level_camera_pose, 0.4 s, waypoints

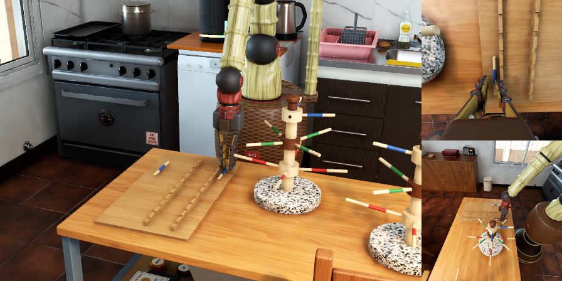R 57 747 1632, -1 100 0, -94 -1 33, 17. Base. Camera 795, 0 38 92, 100 0 0
R514687658499600500406499533017 B500500500

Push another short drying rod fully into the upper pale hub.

R515690658499600499406500533017
